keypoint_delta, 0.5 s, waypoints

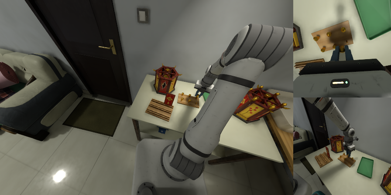R 403 592 486, 0 100 0, 87 0 -50, 17. Base. Camera 706, 0 79 62, 100 0 0

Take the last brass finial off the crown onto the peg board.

R515541483517499492486499508 B500500500
